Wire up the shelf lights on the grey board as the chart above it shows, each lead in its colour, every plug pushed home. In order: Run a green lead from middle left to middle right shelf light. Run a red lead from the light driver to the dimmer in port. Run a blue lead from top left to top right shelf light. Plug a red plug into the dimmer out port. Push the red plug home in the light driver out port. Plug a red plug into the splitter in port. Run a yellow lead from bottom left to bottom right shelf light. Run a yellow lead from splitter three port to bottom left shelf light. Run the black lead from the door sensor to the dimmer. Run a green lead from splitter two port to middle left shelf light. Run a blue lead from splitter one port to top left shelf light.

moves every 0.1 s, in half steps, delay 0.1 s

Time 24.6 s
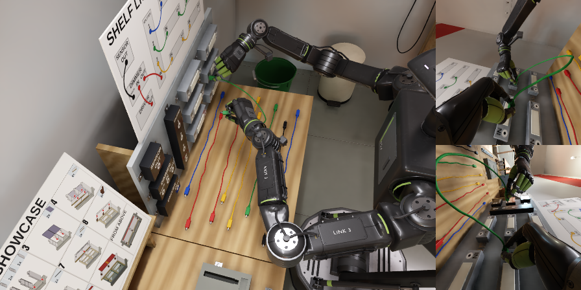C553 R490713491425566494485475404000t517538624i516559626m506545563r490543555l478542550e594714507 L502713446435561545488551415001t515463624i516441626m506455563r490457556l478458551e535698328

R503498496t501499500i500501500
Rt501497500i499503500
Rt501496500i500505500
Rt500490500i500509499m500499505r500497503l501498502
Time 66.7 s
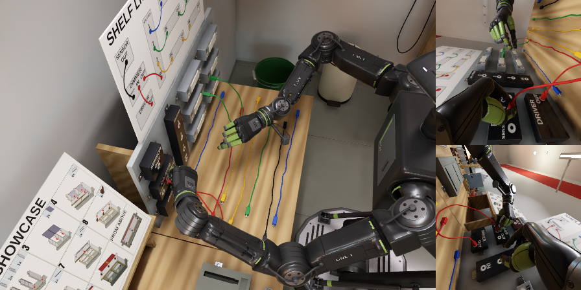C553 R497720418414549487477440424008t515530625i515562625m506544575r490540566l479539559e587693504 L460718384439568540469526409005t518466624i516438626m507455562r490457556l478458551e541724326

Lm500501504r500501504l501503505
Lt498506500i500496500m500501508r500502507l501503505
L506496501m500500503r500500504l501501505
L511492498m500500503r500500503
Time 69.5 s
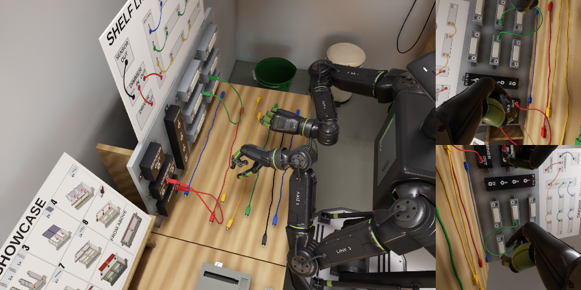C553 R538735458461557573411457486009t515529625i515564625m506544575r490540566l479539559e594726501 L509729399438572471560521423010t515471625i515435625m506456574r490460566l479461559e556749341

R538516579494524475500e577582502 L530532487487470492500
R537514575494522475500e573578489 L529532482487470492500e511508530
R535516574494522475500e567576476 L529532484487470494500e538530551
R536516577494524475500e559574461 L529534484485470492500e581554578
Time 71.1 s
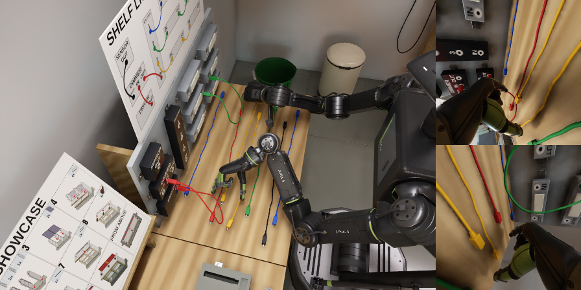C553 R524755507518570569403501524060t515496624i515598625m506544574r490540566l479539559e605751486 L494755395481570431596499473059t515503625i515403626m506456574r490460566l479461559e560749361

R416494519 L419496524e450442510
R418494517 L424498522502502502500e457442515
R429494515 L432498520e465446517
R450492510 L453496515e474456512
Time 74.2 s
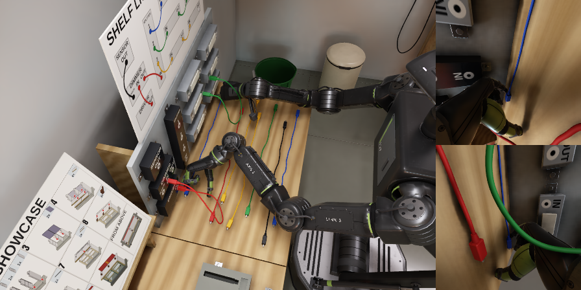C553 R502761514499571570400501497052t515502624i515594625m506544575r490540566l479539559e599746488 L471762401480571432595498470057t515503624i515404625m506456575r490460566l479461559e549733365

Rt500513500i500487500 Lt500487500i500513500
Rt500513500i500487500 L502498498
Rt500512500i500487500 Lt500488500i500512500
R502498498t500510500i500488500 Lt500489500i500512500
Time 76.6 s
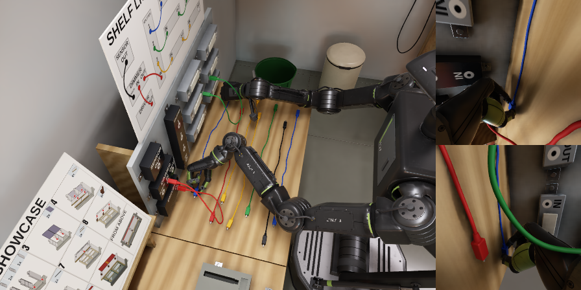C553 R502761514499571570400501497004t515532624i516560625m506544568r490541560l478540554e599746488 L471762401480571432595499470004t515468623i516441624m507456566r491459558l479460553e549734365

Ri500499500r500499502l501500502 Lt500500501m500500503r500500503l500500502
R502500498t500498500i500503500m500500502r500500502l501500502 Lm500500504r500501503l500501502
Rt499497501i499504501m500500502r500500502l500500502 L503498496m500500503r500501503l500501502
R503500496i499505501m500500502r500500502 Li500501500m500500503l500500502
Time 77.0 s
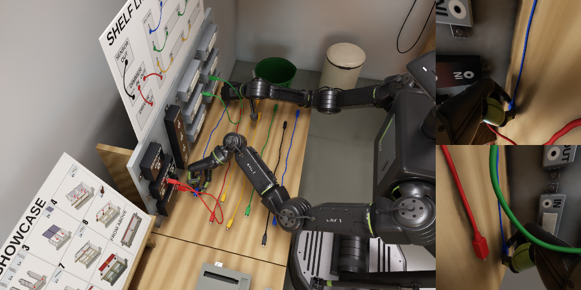C553 R502761514499571570400501497006t515531624i516561625m506544570r490541563l479540557e599746488 L472762401480571432595499470004t515468624i516441625m507456569r490459561l478460555e549734365

Ri499505501m500500502r500500502l500500502 Lt500502500i499496500r500500502
Rm500500502r500500502 L502500498
Ri499504500m500500502 Lm499500501l501500501
R500498498i500504500r500499501l500499501 L500498498t500502500i500497500m499500502r500500502l501501503
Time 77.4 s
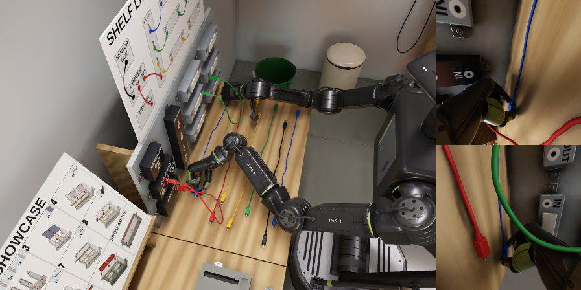C553 R503761514499571570400501498010t515529625i515564625m507543573r490541565l478540559e599746488 L472762401480571432595499470007t515469624i515438625m507456571r490460564l478460557e549734365

Lt500502500i500497500
Lt500502500m500500502r500500502
Lt500501500i499497501
hold
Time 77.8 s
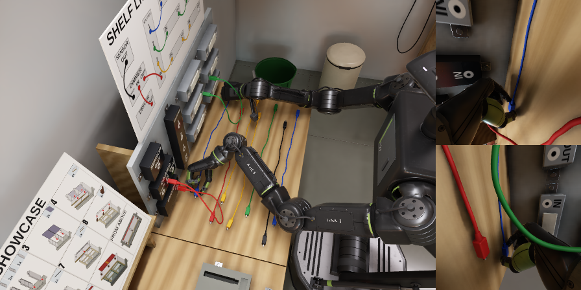C553 R503761514499571570400501498011t515529625i515566625m507544574r490540566l478539560e599746488 L472762401480571432595499470011t515471624i515434626m506456574r490460566l479461560e549734365

Rt500506500i500497501 Lt500495500i500503500
R502498498 Li500506500
Rt500506500i500495500 L503498496t500495500i501507500
R504500499t500505500i501492500 L505498497t500495500i501506500
Rt500505499i501492499 L504500499t500496500i501507500
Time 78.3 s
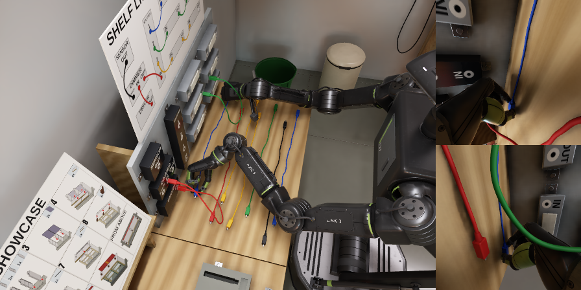C553 R503761513499571570400501497003t515535625i515563626m507544574r490540566l478539560e599746488 L472762400480571433595499470003t515466624i515440626m506456574r490460566l479461560e549734364

R504502499t500505499i501491499 L504500499t500500499i500504499
R504502499t501507498i502490497 Lt501489496i502515495m500500499r500500499l500500498
R504502499t502519493i504478492m500500498r500501498l501501498 Lt503477490i505525488m500500497r500500497l500500497
Rt504529486i506468484m500500497r500500497 Lt504468485i506531483l501500497
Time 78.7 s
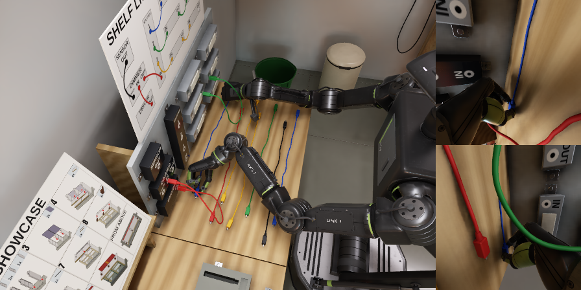C553 R503761513498571570400500497000t514537625i515560626m507544573r490540565l478539559e600746488 L472762400480571432595499470001t515465624i516443626m506456573r490460565l479461558e549734364

Rt505532484i507467483m500500497l501501497 Li506530484m500500497r500500497l501499497
Ri506467483m500500497r500500497 Lm500500497r500500497
Rt506531485m500500497r500500497l501500498 Lm500500497l500500498
Rm500500497l500500498 Lt506470486m500500497r500500497l500500498
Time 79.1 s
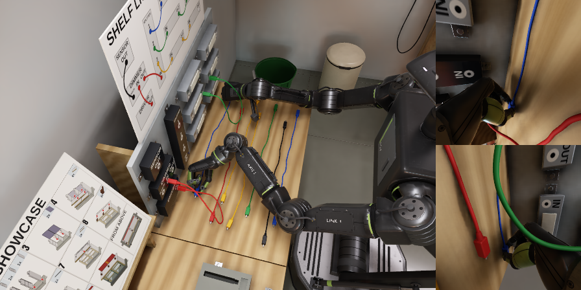C553 R503760513498571570400500497000t514538624i516559626m507544570r490540562l479540556e600746488 L472762400480571432595499470000t513464623i516443625m506456569r490460561l479460555e549734364

Rm500500497r500500497l500500498
Lm500500497r500499497l500499498
R504502499m500500497r500501497l500501498
R507496497 L506492499
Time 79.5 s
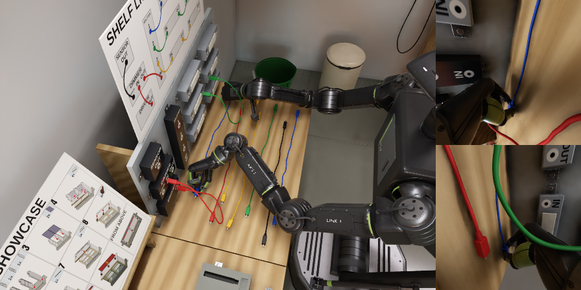C553 R503760513498571570400500497000t514538624i516559626m507544566r490540559l479540554e600746488 L472762400480571432595499470000t514464624i516443625m506456566r490459558l479460553e549734364

R511486496500502500500 L511482498m500500497r499499498l500499498
R524472492t507531485m500501498r499501498l500501498 L523468496502502502500t506472488i505527487
R541462486500500502500t506525489i504474488m500501498 L542462492t505480493i503519492m500500497r500499498
R564466478496500501500t506517494i502482493m500501498l500501498 L567468488502504502500t505484495i502515494m500499498l500499499
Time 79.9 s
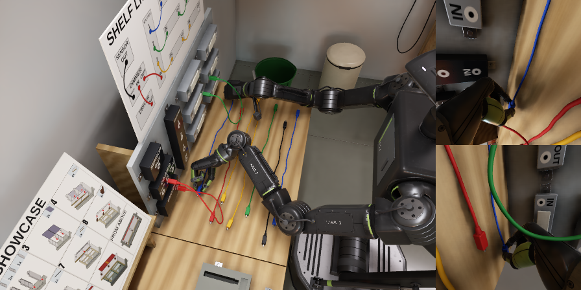C553 R508756512498571570400500498000t513538624i517559626m507545564r490541556l478541552e603747490 L477756400478571433595500469000t514465624i516443626m506456563r490458556l478459551e549737361

R583474473493500503500r500501499 L588476484502508502500t505481493i503519492r500499499
R594482468493498503500t506520492i503479492r500502499 L599484479502510502500t505477491i504521491
R598484467494498501500t505524490i504477490 L601488478502510502500t504474489i505524489
R600484467494498501500t504527488i505474489r500501500 L603488478502510500500t504471487i505527486e520530463
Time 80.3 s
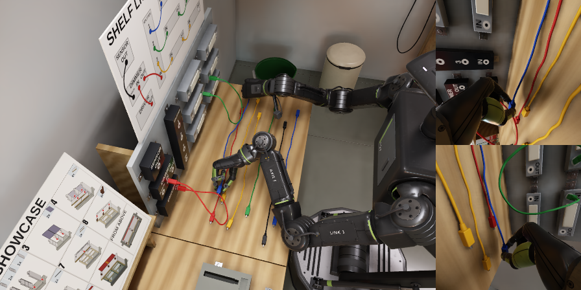C553 R528752506496575567400497496000t516537624i516559626m507545563r490543555l478542551e617752494 L498752397471572437592503461001t516465624i516443625m506455562r490457556l478458551e555746352

R596484467493498503500t504530486i505471486 L600486480502510500500t504469485i506530484e541542484
R580476470493494503500t505532484i503468483 L585480487502512500500e561554512
R559464475492490501500t507532484i505468484 L565470498504514503500e555544523
R523448481492482501500 L532454515505522505500e523516522
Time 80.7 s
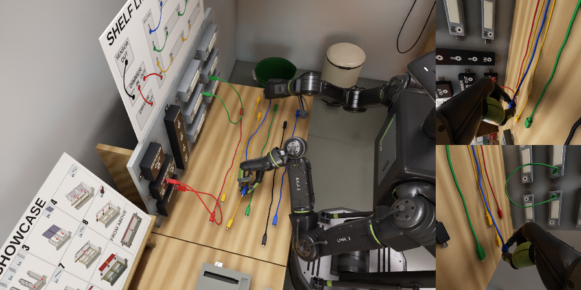C553 R546747500490578562401495491000t514538624i516559626m507545563r490543556l478542551e629754497 L516748395464573442588505452001t515465624i516443625m506455562r490457556l478458551e565756351

R490434486491476503500 L503442531507528507500
R469424489491472503500t506529486i505471486 L486434538509530508500t505472488i505527487
R463420490491468503500t506525489i504475489 L481432542509532508500t504480493i503519492r500499499
R463418490491468505500t506522491i504478491 L479430543509532508500t503486495i502514495
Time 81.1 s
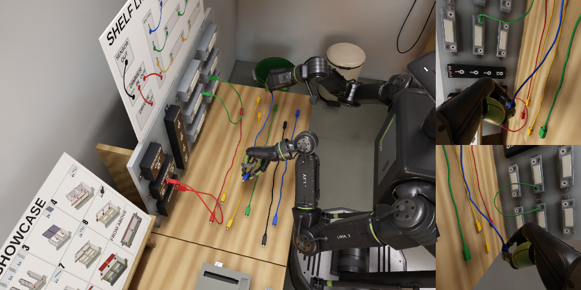C553 R540732497477581554405492471000t515538624i516559626m507545563r490543556l478542551e620747501 L514734404448573456574513434001t516465624i516443626m506455562r490457556l478458551e562752356

R465420490493468507500t506525489i504475489 L481430542511534508500t503482494i503517493r500499500
R463426490495468507500t506528487i502471486 L485432540511534508500t503479492i504520492e469468505
R463434490497468508500t507530485i500468483 L487434541511534508500t503476490i504523489e457456491
R463442488498468510500t509532484 L490436539509534506500t504473488i503527487e451448480
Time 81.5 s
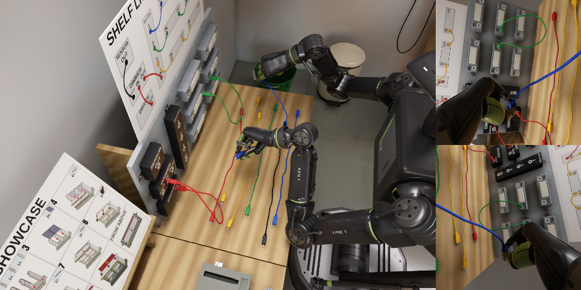C553 R531716495461582543415486449000t514538624i517559626m507545563r490543556l478542551e610738504 L509719415435573477554523419000t514463623i525444626m506455562r490456556l478458551e554744357

R462448486500468512500t508532484 L494440538509534506500t507472487i497529484m500500501e451446474
R461452488502468512500i506469484 L498440538509534506500t511471486i501531483e454444470
R463452488502468512500 L498442538510534504500t512470486i505530484e458442469
R463452488502466512500 L496442538510534504500e463440468
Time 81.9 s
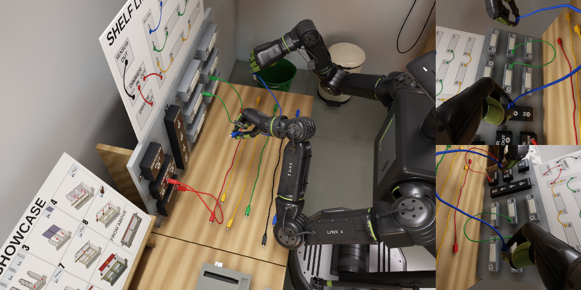C553 R522705492445577532432480429000t518538624i516559626m507545563r490543556l478542551e603733504 L508706425429571499531530410000t513464624i517443626m506455563r490456556l478458551e544731351

R461452488502466512500 L494442538512536504500e467438466
R461452488502468512500 L494440538512536504500e474446476
R461454488502470512500 L494442538510534504500e483460493
R461456490502470512500 L494446538510534504500
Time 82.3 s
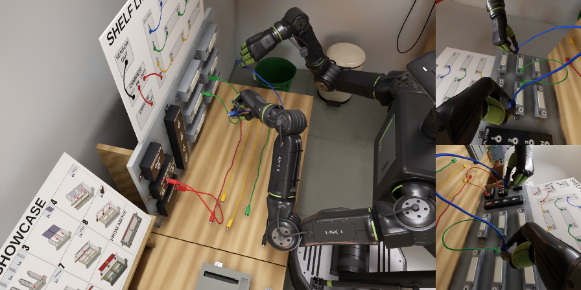C553 R512695489432571517454476415000t518538624i516559626m507545563r490543556l478542551e595726502 L506693435430568523505537407001t518465624i517443626m506455563r490456556l478458551e538719347

R461460494502470511500t503532484 L493450533512534504500
R458470497501476506500 L486464522514532502500
R459482502500482502500 L482478513514528502500
R467492503498488500500 L483490503512520502500t502469485
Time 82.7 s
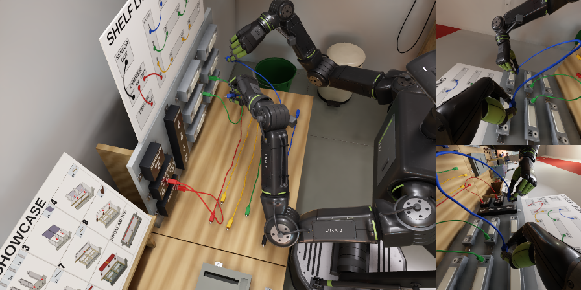C553 R502689488427568504472475407000t518538624i516559626m507545563r490543556l478542551e587717500 L503685442437563545483545412001t519465624i516443625m506455563r490456556l478458551e537717348

R479496503 L490496498510514500500
Rt502529486i505471486 L496498497t501472487i505526487
R500498498500500500500t501521491i504479491m500500499 Lt500480492i503519492m500500499
Rt500516495i502485495 Lt500486495i502513495
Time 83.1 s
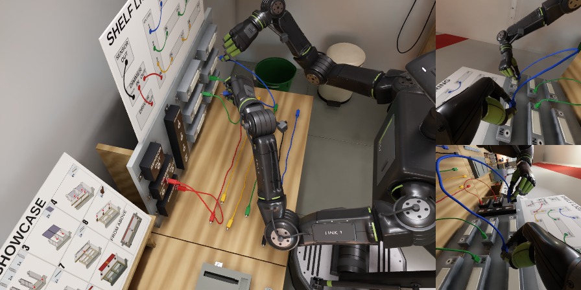C553 R499689489427568502474474407000t517537624i517559626m507545563r490543556l478542551e586714499 L502685442440561552477549416001t518465624i516443626m506455563r490456556l478458551e537718347

Rt501516494
hold
Rm500500501 Lt500486495
hold
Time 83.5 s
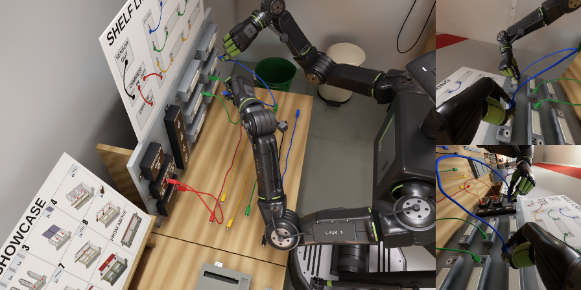C553 R499689489427568502474474407000t516537624i515560626m507545562r490543556l478542551e586714499 L501685442440561551478549416001t518465624i516442626m506455562r490456556l478458551e538718347

hold
hold
hold
hold
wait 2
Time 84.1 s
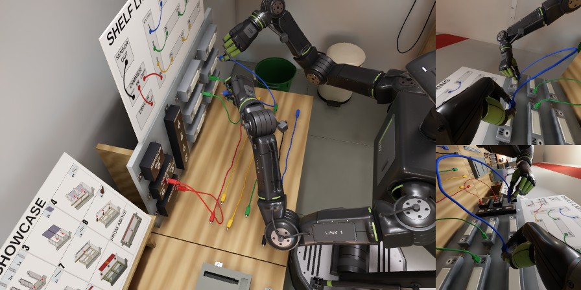C553 R499689489427569502474474407000t516537624i515560626m507545563r490543556l478542551e586714499 L502685442440561551478549416001t517465624i516442626m506455562r490456556l478458551e538718347

R498496500
R494494501 Lt499486495i502515494m500500501
R488494500502498502500
R484494501
R481494503502498502500
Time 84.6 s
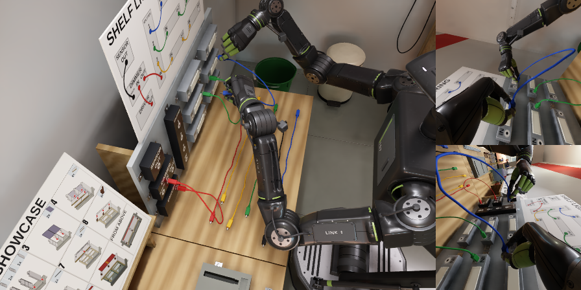C553 R497688490427568501475475407000t516537624i515560626m507545563r490543556l478542551e584712498 L502685442440561551478549416001t516465624i516443625m506455563r490456556l478458551e538718347

R483492503501498504500
R486492502
R486494500500498502500
R488494500
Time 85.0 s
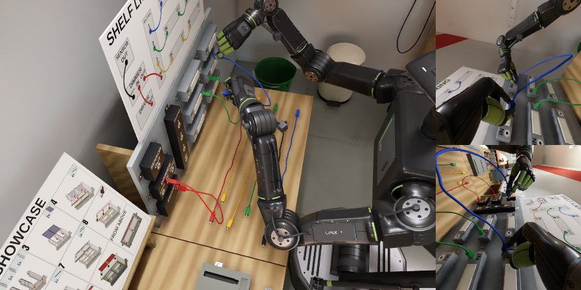C553 R493687491425567501477475406000t516537624i515560626m507545563r490543556l478542551e583709497 L502685442440561551478549416001t515465624i516443625m506455563r490456556l478458551e538718347

R492496501
R496498499
R496496499
R494498501502496502500
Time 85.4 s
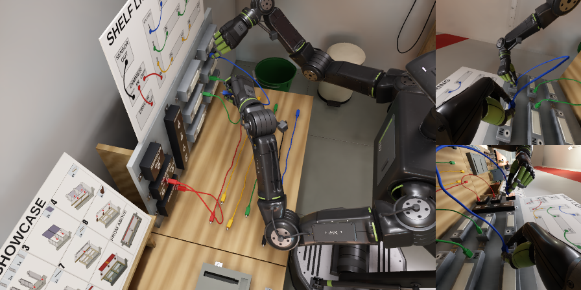C553 R491687491425566500477474406000t516537624i515560626m507545563r490543556l478542551e582708497 L502685442440561551478549416001t515465624i516443625m506455563r490456556l478458551e538718347

R491500503502494502500t501519493i504480492
R491500503500496502500t500521491i504477490
R491502503500498500500t500524489i505473488
Rt501527487i503471486
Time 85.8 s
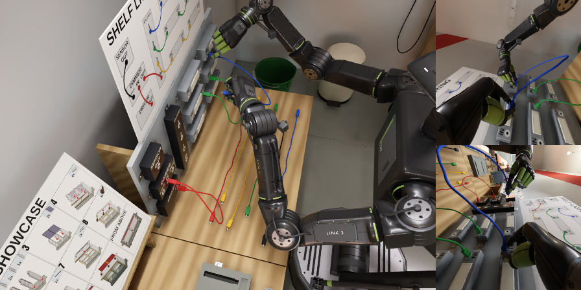C553 R490687492424565497481474405000t517538624i520559626m507545563r490543556l478542551e581706496 L502685442440561551478549416001t515465624i516443625m506455563r490456556l478458551e538718347

Rt502530485i501469484
Rt505531485i505468484
hold
hold
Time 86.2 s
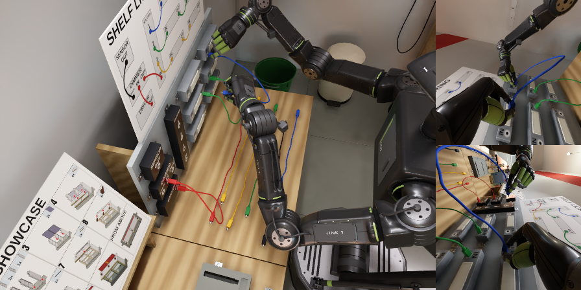C553 R490687492425566497481474405000t515538624i516559626m507545563r490543556l478542551e581706496 L502685442440561551478549416001t515465624i516443625m506455563r490456556l478458551e538718347

hold
hold
hold
hold
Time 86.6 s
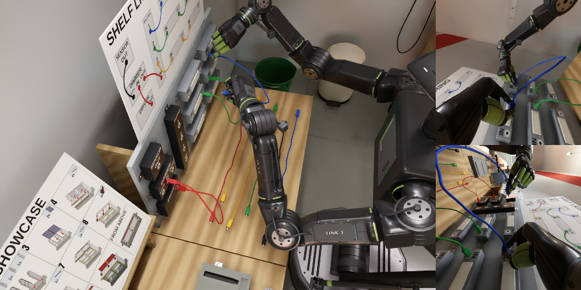C553 R490687492425566497481474405000t515538624i516559626m507545563r490543556l478542551e581706496 L502685442440561551478549416001t515465624i516443625m506455563r490456556l478458551e538718347

hold
Lt503485495
hold
hold
hold
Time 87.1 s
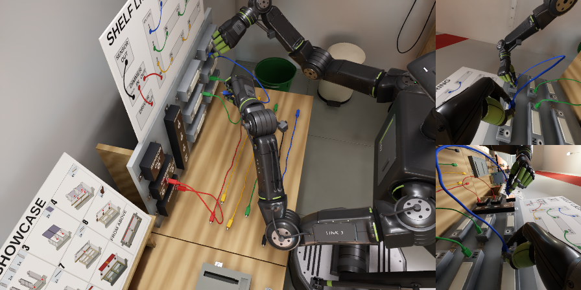C553 R490687492425566497481474405000t515538624i516559626m507545563r490543556l478542551e581706496 L502685442440561551478549416001t516465624i516443625m506455563r490456556l478458551e538718347

R496500501502496502500
R495500503501494504500
R493500503499494504500
R489500502500494502500 L500498498
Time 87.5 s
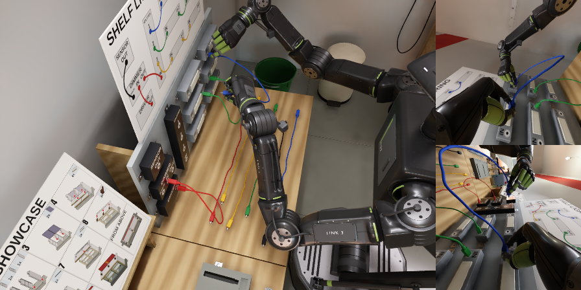C553 R490687492424565495485474404000t515538624i516559626m507545563r490543556l478542551e581705496 L502685442440561551478549416001t516465624i516443625m506455563r490456556l478458551e537718347

R488500502
R486502502
R485502504
R485504504
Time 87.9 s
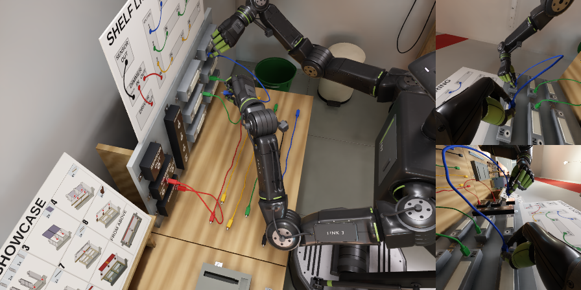C553 R488687492424564492488474404000t517538624i516559626m507545563r490543556l478542551e580702495 L502685442440561551478549416001t516465624i516443625m506455563r490456556l478458551e538718347

hold
R491502503
hold
hold
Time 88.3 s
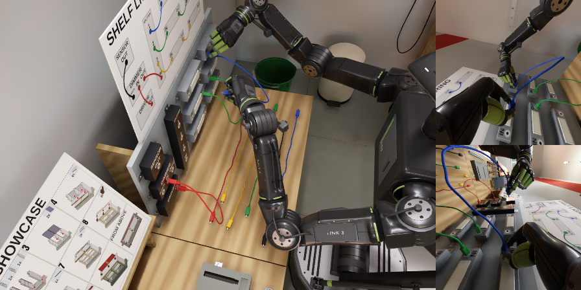C553 R488687492424564492488474404000t517538624i516559626m507545563r490543556l478542551e580702495 L502685442440561551478549416001t516465624i516443625m506455563r490456556l478458551e538718347

hold
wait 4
Rt501531485
hold
R494502501 Lt501485495
